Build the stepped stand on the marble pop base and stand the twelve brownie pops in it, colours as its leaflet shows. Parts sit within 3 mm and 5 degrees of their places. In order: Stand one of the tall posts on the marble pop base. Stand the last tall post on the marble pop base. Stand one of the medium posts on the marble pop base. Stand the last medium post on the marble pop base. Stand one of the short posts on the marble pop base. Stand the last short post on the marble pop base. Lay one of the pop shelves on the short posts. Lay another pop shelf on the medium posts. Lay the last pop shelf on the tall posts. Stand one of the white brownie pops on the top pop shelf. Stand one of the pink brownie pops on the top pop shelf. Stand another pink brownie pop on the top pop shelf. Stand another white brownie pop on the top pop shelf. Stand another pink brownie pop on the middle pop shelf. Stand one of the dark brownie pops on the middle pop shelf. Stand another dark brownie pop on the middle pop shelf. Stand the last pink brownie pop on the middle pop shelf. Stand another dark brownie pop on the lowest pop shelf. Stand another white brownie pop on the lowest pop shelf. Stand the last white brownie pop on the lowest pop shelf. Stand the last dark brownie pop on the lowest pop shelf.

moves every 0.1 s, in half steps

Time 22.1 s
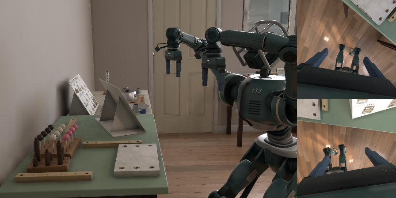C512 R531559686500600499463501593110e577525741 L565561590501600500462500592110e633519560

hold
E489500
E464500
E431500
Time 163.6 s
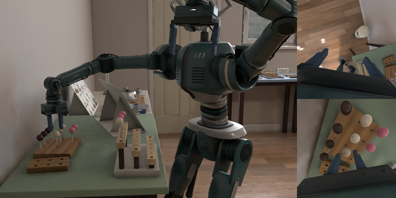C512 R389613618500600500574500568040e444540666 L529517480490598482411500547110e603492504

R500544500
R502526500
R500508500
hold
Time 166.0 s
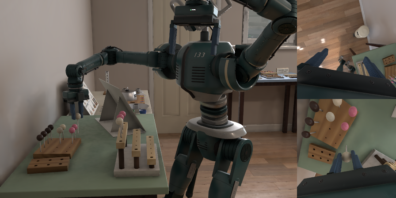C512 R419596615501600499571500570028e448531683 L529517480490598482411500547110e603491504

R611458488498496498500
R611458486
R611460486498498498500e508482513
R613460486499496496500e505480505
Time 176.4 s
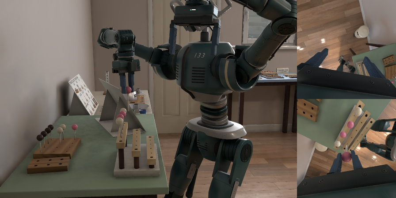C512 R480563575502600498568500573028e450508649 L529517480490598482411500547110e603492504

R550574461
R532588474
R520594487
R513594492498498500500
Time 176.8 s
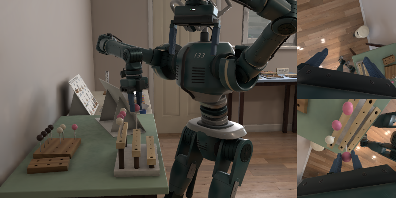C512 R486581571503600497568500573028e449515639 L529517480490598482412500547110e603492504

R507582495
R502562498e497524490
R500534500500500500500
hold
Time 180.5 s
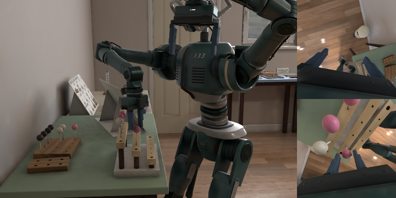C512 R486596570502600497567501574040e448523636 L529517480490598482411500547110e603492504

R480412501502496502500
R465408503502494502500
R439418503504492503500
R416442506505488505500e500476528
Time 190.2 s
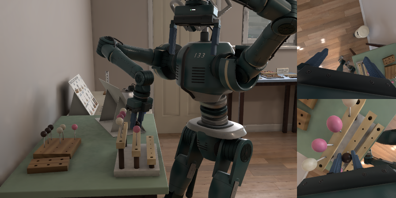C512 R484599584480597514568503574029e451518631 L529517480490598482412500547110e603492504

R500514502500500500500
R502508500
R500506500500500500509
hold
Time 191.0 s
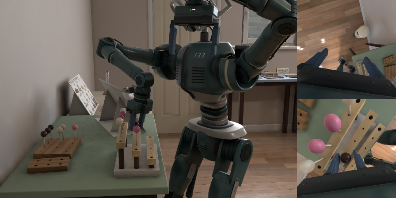C512 R484601585480597514567504574040e451519631 L529517480490598482411500547110e603492504

hold
hold
R500498500
R500492500
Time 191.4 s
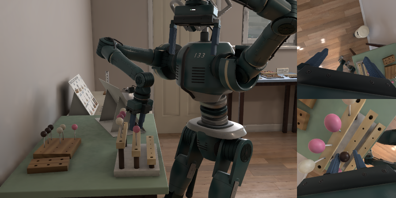C512 R484601585480597514567504574040e451519631 L529517480490598482411500547110e603492504

R500480500
R498454500
R496428501
R490406501
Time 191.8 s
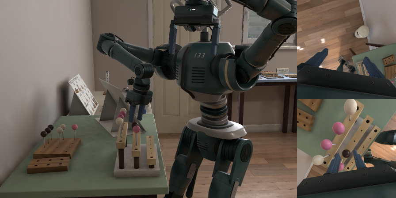C512 R484590585480597514567504574040e451514633 L529517480490598482412500547110e603492504

R484398502500498498500e509448538
R469398502500496498500
R455404504502496500500
R431426504502494500500
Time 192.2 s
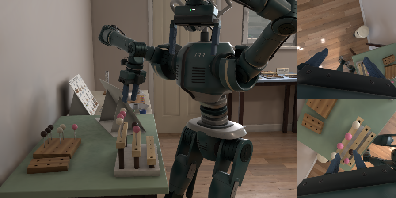C512 R476569585480597513566503575040e452505643 L529517480490598482412500547110e603492504

R412450506502490500500
R396482505502490502500
R390510506502490502500
R392532509502488502500
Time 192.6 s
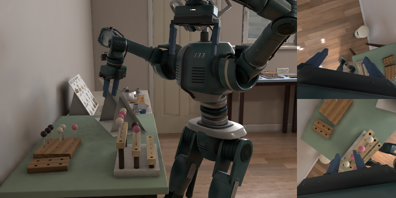C512 R455567586479597513560502580040e450507651 L529517480490598482412500547110e603492504

R393542511502488502500e488528527
R397548514502490502500
R396548517502490500500
R400548522502488500500
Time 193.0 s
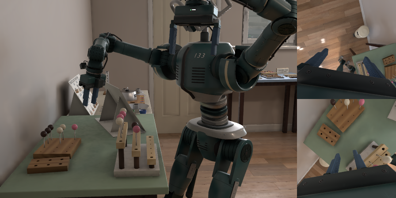C512 R433576589478597512553501585040e447514657 L529517480490598482411500547110e603492504

R399548526502488502500
R400548532502488502500
R404546537500488502500
R405546543500490502500
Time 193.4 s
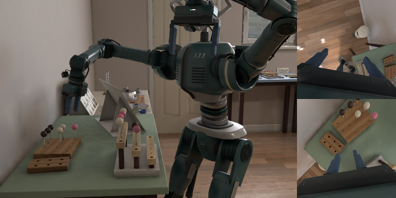C512 R413586595477597511545501589040e445521661 L529517480490598482412500547110e603492504

R406548547502490502500
R410546550502488502500
R412546552500488502500e498520514
R413544554500490502500e497524508
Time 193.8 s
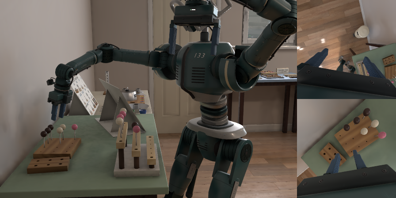C512 R394595606475596509538501592040e445527664 L529517480490598482412500547110e603492504

R416544553502490502500e496526497
R420546551502490500500e497530492
R425546546500490500500e498536488
R442542536500492502500
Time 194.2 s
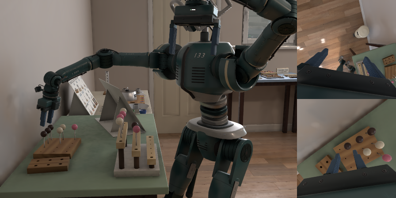C512 R377605616475596508532500595040e444533663 L529517480490598482412500547110e603492504

R460536525500494502500
R480520509
R493508503
R500500498
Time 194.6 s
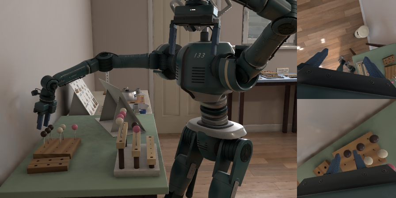C512 R373608618474596508530500595040e444537661 L529517480490598482412500547110e603492504

hold
hold
hold
R498522500
R496544501
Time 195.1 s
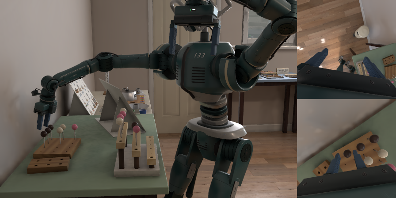C512 R373608618474596508530500595040e444538660 L529517480490598482411500547110e603492504

R498556502502500500500
R500548502
R502530500
hold
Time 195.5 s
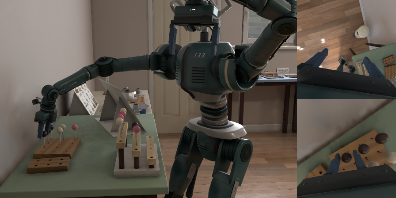C512 R373619618474596508530500595040e444543658 L529517480490598482412500547110e603492504

hold
R500500502500500500486
hold
hold
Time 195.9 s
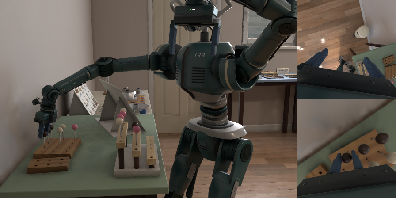C512 R373619618474596508530500595029e444543658 L529517480490598482412500547110e603492504

hold
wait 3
R500498500
R500494500
R500486498
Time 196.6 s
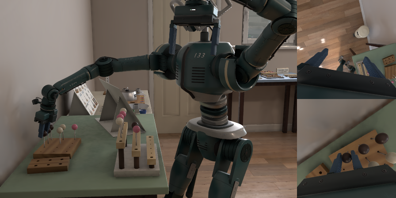C512 R373618618474596508530500595028e444543658 L529517480490598482412500547110e603492504

R500478498
R500466498
R500456500
R504440499
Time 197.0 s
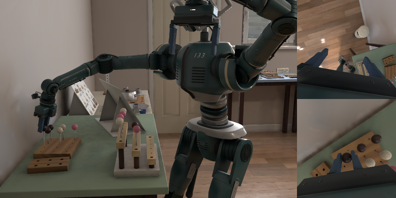C512 R373611618473596508530500595028e444539660 L529517480490598482411500547110e603492504

R513426496498502500500
R529414492498504500500
R548414491500506498500
R563418487500508498500e509450536
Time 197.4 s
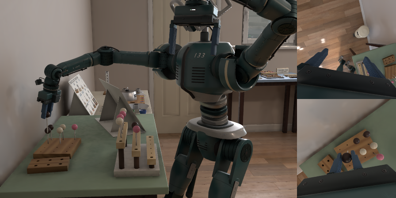C512 R381593617474596509533500594028e444530666 L529517480490598482411500547110e603492504

R573426484500508500500e511452536
R583434484500510500500
R591438483500510498500
R594444481498512498500
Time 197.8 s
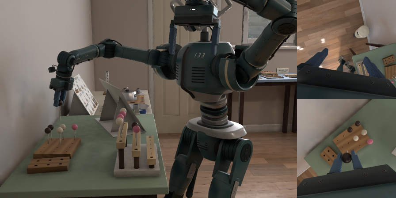C512 R398580614474596510539501592028e447522674 L529517480490598482412500547110e603491504

R598450480498512498500
R600454478500512498500
R602456478500512498500
R602458478498512498500
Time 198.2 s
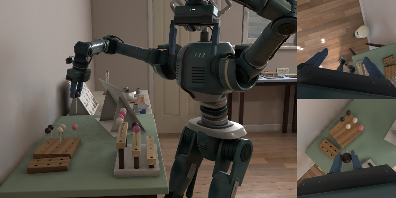C512 R419570610475596512547501588028e449517677 L529517480490598482411500547110e603491504

R602460478498512498500e509470495
R604460479498512498500
R604460479500512498500
R604460479501512496500
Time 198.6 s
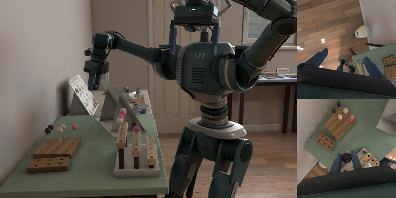C512 R440562606477596513554502584028e450511675 L529517480490598482411500547110e602492504

R604464479499512496500
R606472477498512498500
R608484477498512498500e510462457
R606502477500512498500e509464451
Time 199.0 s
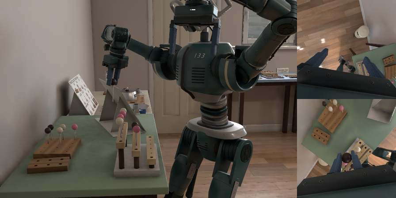C512 R459557603478597514560502580028e452504668 L529517480490598482411500547110e602492505

R602520478500512498500e506474444
R588546480500510498500e500490443
R573566484498508498500e498502445
R556582488499506496500e494514447
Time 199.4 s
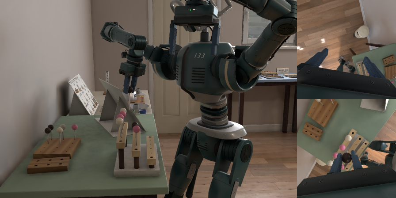C512 R479567599479597515567502575028e453501657 L529517480490598482411500547110e603492504

R540588492498504498500
R525592495
R517590496500502498500
R508578497
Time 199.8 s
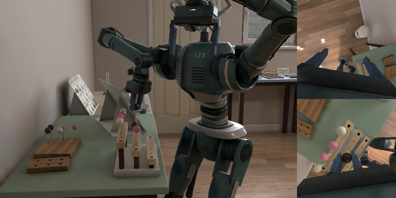C512 R483586598481597516568501573028e450507647 L529517480490598482412500547110e603492504

R504560499
R502534500
hold
hold
hold
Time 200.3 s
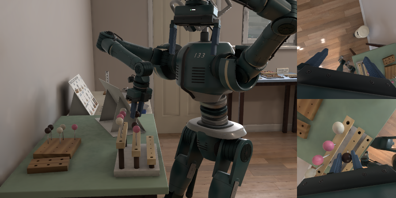C512 R484592598481597516568501573028e449512644 L529517480490598482411500547110e603492504

hold
R499508496500500500496
R499518494500500500509
R499522496
R498518502e501504496
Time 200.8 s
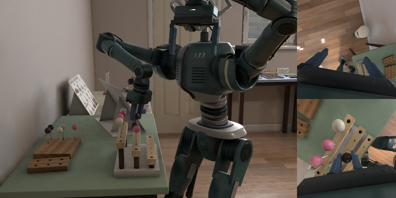C512 R483594597481597516568501573028e449514642 L529517480490598482411500547110e603492504

R498514502500500500509
R500512500500500500509
R500508500500500500509
hold
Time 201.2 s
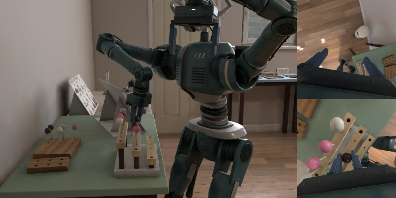C512 R483597598481597516568501573029e449514642 L529517480490598482411500547110e603492504

hold
R502504502498500500500
R504510503
R501514504498500500500
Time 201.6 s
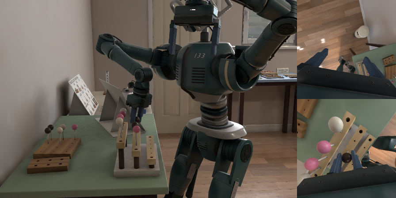C512 R484598598481597515568502573029e449515642 L529517480490598482412500547110e603492504

R502514502
R500514502
R500512500500500498509
R500508500
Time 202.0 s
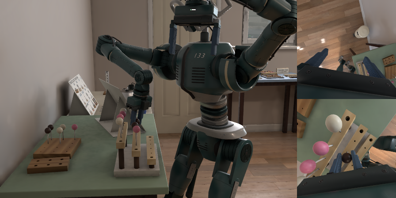C512 R484601598482597514568502573029e448516642 L529517480490598482411500547110e603492504

R500506500500500500509
R500504500500500500509
R500502502500500500511
hold
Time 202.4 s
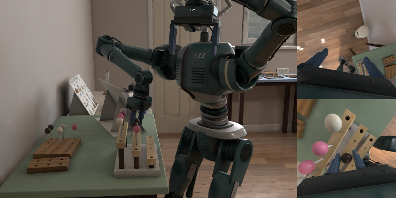C512 R484601598482597514568502573038e448517642 L529517480490598482412500547110e603492504

R500500500
hold
hold
hold
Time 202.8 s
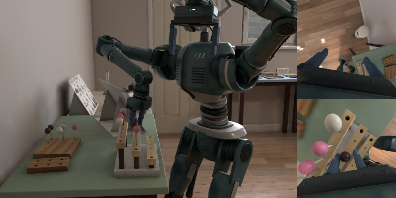C512 R484601598482597514568502573040e448517642 L529517480490598482411500547110e603492504

hold
R500492500
R500480500
R498452500
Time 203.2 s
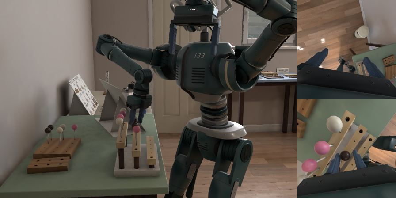C512 R484598598482597514568502573040e448516642 L529517480490598482411500547110e603492504

R496424501
R492402503e512446540
R485396504e514448546
R473394506500502500500e515456553
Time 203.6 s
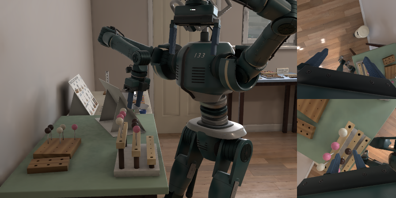C512 R481578599482597514568502573040e450506650 L529517480490598482412500547110e603492504

R456402512502504500500e512470558
R429428518502506500500e505490563
R408460523502508500500e497512564
R395500525504508501500e492526555
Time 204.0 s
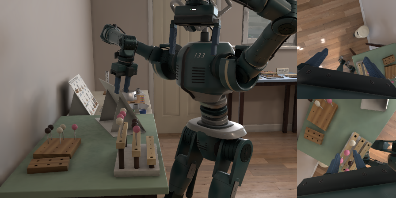C512 R466565602482597515571502570040e451504663 L529517480490598482412500547110e603492504

R393532527504508501500e490536545
R396550532504508503500e490540541
R400556536502508502500e492542541
R403560543502508502500e494540540
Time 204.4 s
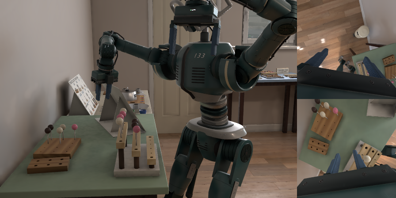C512 R445575609483597518575501566040e450512673 L529517480490598482411500547110e603492504

R406560549502508502500
R411558556502508502500
R417558561502508502500
R420558567502508502500
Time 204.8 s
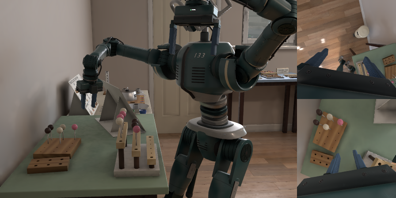C512 R427587620484597520579500561040e449520681 L529517480490598482412500547110e603492504

R425556572502508502500
R431554575502508502500e509522534
R432554577502508502500
R435554575502508502500
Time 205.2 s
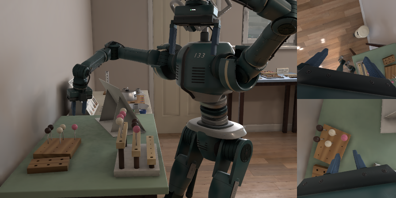C512 R412598635485596522582500557040e451525689 L529517480490598482412500547110e603492504

R439554572502506500500
R452550556502504500500e502530512
R468542540502504500500e501528508
R483526520e500514502
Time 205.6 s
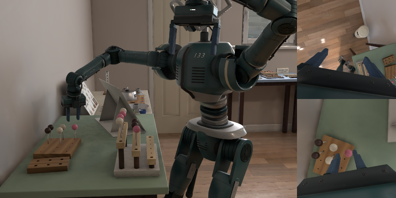C512 R403608646486596523584499554040e452531692 L528517480490598482412500547110e603492504

hold
R500500498
hold
hold
hold
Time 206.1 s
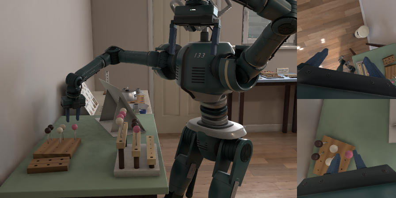C512 R403608646485596523584500554040e452531692 L529517480490598482411500547110e603492504

R506520499
R510540499
R510552499
R504548501
